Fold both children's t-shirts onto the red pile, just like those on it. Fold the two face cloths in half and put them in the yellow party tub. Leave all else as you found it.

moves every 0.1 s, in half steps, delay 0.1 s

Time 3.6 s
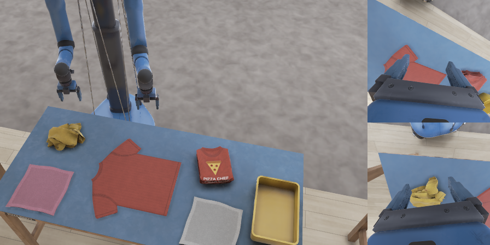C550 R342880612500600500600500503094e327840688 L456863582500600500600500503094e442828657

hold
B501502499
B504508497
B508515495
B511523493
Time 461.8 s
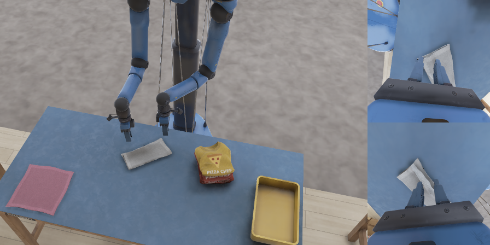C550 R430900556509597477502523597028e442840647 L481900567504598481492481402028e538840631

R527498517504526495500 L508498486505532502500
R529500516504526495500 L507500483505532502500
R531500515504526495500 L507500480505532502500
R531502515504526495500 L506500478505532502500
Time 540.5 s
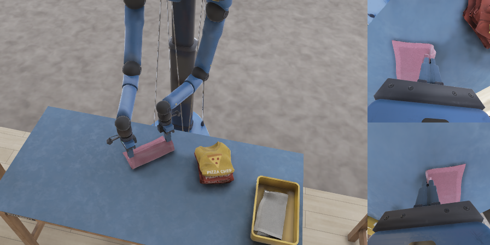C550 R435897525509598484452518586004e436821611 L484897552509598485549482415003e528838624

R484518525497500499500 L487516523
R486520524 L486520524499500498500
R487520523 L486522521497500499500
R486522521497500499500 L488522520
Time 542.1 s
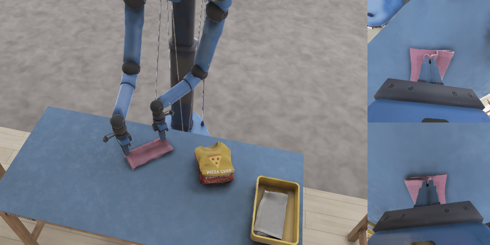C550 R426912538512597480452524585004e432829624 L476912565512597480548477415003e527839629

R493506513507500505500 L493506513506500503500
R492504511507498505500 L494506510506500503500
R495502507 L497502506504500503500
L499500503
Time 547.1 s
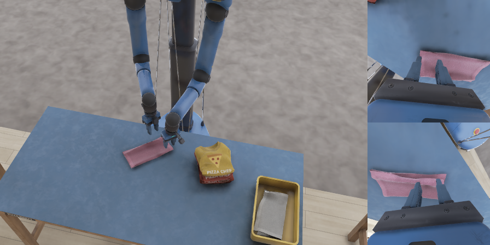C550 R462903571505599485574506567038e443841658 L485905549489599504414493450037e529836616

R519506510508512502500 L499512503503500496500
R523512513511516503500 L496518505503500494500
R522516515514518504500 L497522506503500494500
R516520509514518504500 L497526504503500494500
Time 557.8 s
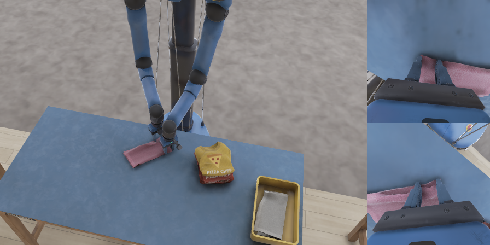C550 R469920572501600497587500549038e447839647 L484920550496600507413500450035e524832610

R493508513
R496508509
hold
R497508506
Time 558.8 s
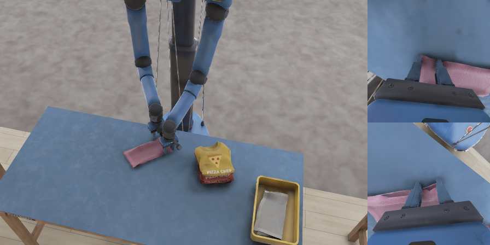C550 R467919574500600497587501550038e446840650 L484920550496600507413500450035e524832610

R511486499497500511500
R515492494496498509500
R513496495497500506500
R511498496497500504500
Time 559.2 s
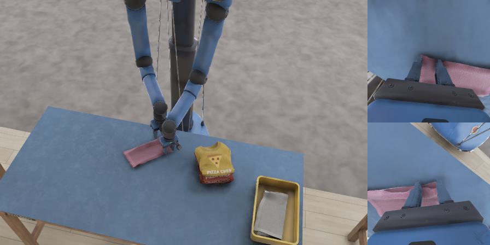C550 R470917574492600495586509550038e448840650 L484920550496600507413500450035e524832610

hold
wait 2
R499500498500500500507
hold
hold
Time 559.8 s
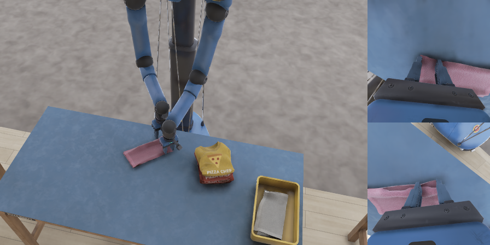C550 R471917574491599494586511550038e448839650 L484920550496600507413500450035e524832610

hold
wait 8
R502500499
hold
hold
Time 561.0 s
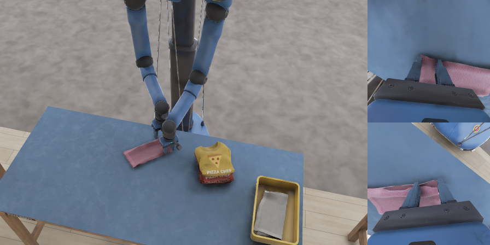C550 R471917574491599494586511550045e448839650 L484920550496600507413500450035e524832610

hold
R502492499
R504486498
R506490494500502500500
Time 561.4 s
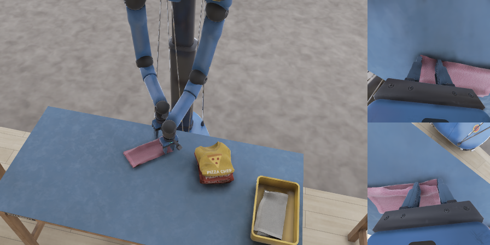C550 R471915574491599494586511550045e448839650 L484920550496600507413500450035e524832610

R508496489
R508502489
R504508495
R502514499
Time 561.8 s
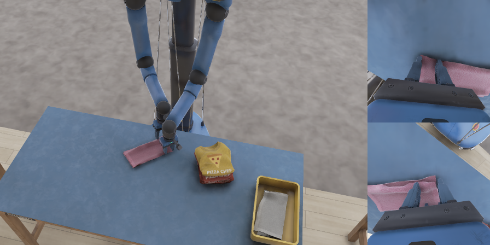C550 R473915572491599494586511549045e449839648 L484920550496600507413500450035e524832610

R499518498
R499516498
R499512498
R500508500
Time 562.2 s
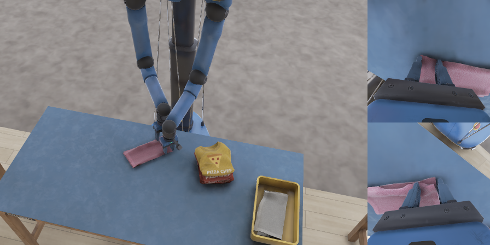C550 R473918572491599494586511549045e450839647 L484920550496600507413500450035e524832610

hold
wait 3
R500502500
R500506500
R499510498
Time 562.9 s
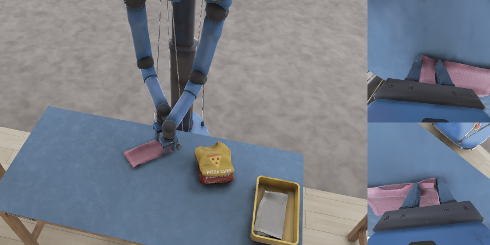C550 R473919572491599494586511549045e450838647 L484920550496600507413500450035e524832610

R499510498
R497508499
R497510499
R496510502
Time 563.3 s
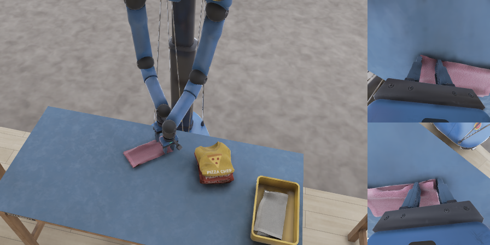C550 R473921572491599494586511549045e450838646 L484920550496600507413500450035e524832610

R494510506
R492510511
R492510514
R492510514501500502500
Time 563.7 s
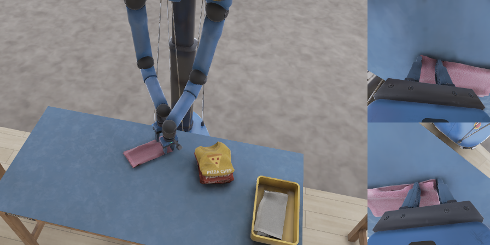C550 R473921572492599493587510549045e450839647 L484920550496600507413500450035e525832610

R492512511
L502506499
hold
hold
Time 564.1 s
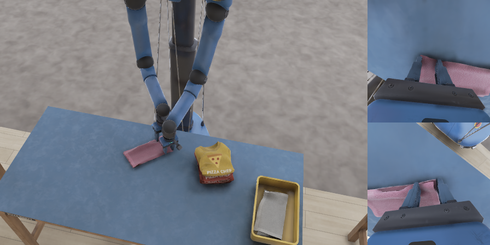C550 R472921572492599492587511548045e449839648 L484920550496600507413500450035e524832610

R492512511504498503492 L500506500502500499492
hold
hold
L503508501500500500492
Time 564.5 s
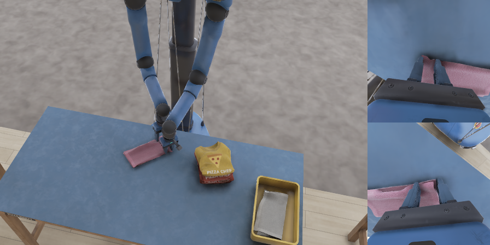C550 R472921572492599493587511549045e449839648 L484920550495600508413500450028e524832609

hold
R492512507501500502492 L501506502499500498497
L501508502
R497512506503500501497
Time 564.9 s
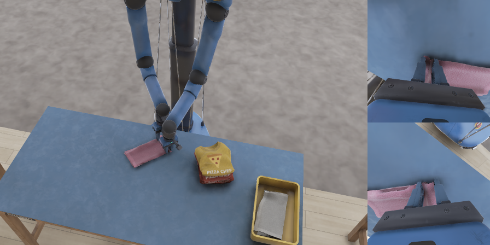C550 R472921573492599492587511549030e449839648 L484920550495600507413500451019e524832610

hold
R497510506 L503510501
R497510506503500501500
hold
L503508501
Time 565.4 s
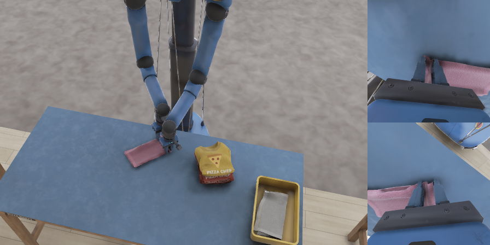C550 R472921573491599492586512549027e449839648 L484920550495600507413500451019e524832610

R497512506
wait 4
R497512506503500501492 L503508501502500499492
R497512506502500504500
R497512506500500504500 L503510501
R497512506500502504500
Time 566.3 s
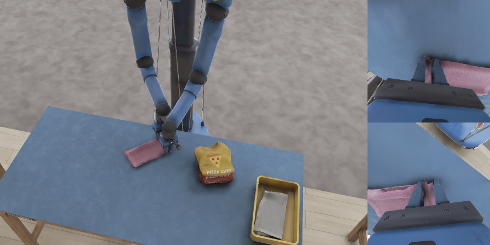C550 R472921573490599492586513549027e449839648 L484920550495600508413500451019e524832610

L503508501499500498494
L503510501499500498495
R498512505 L503510501502500499496
hold
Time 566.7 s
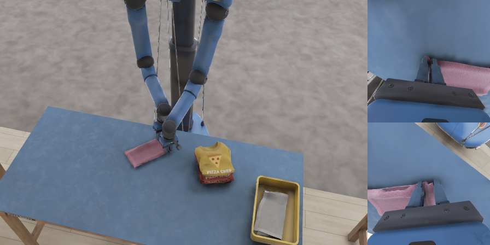C550 R472921573488599491586515548027e450839648 L484920550495600507413499451011e524832610

R498510505502498499492 L503508501500500500496
hold
R498512505503500501495
L503510501
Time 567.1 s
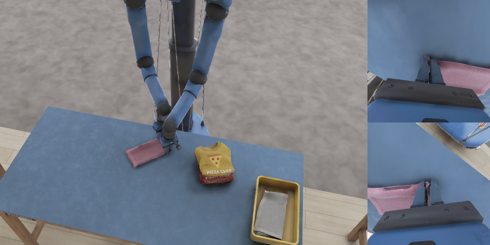C550 R472921573488599491586515549013e449839649 L484920550495600507413499451009e525832610

R499512507502500499497
R499510507504500498500 L503508501
hold
L503508501501498497500
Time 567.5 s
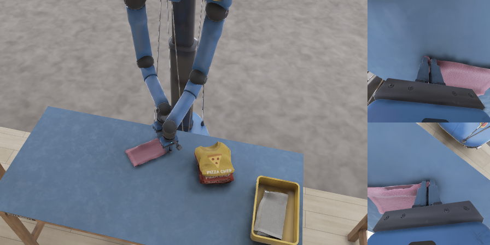C550 R472920573488599490586515549008e449839649 L484920550495600507413499451009e525832610

R499510507502500499497
hold
R499510507504500500497
hold
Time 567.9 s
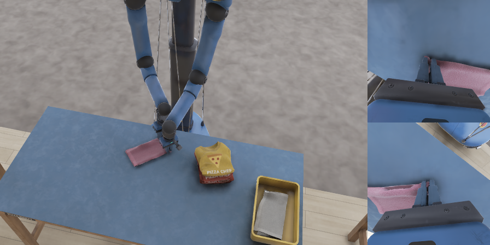C550 R472920573488599490586515549008e449839649 L484920550496600508413500450009e524832610

hold
R496502505502500499500 L499500498498500501500
R492492502 L494488497497500504500
R487480498501500497500 L490476494496500505500
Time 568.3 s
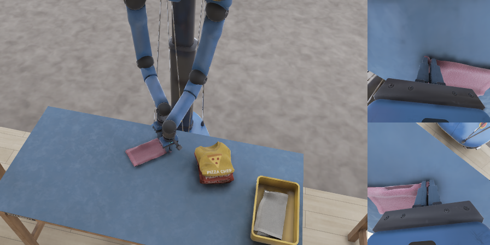C550 R471920573488599491586515549007e449839649 L484920550495600507413499450009e525832610

R485470494 L488468491495500507497
R485466493 L486466492493500508497
R485464494499500498500 L486464492493500508497
R487468493 L486466492495500507497
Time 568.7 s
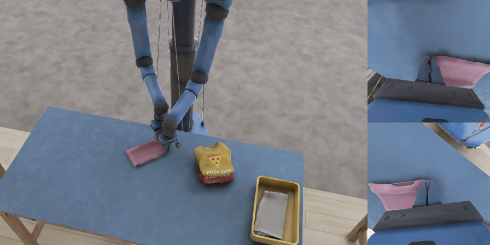C550 R468914571489599491586514549007e448840650 L481913549490599504413493451009e526834613

R487472493 L489472492494500506497
R491478496 L492478493496500505497
R494484497499500498500 L494484494497500504500
L496492497499500503497
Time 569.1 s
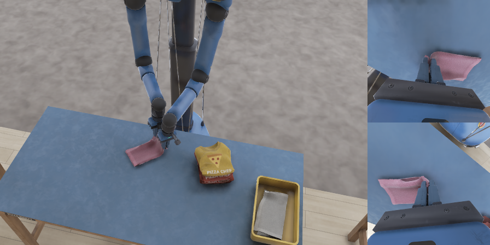C550 R466908570490599490586514549007e447840651 L479907547486599500414488451008e527835615

hold
hold
hold
R489484497499500503500 L490484494496498502500
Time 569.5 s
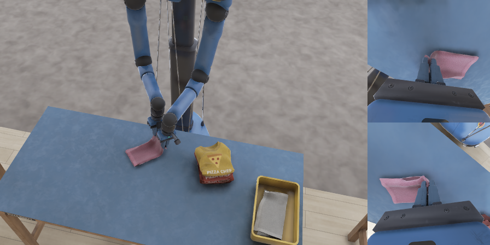C550 R465907570491599489586513549007e446840651 L478906547485599500414487451008e527835615

R477466492497498504500 L478468489496496505500
R470454487496496505500 L470454487496494505500
R463446482497496506500 L464446483496494505500
R461442478498496508500 L463444479495494507500
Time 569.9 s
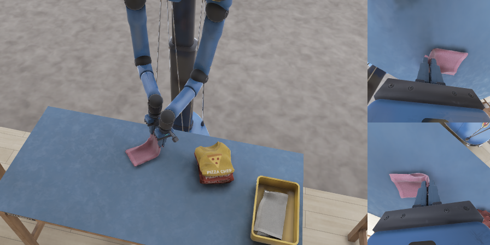C550 R460899567488598487585517550007e446840652 L473898545482598497416483449008e526835615

R466442475495496507500 L468444479495494507500
R469444472495496507500 L473444476495494507497
R470444471495494507500 L478444476495494507500
R469444469495490507500 L481444474495488507500
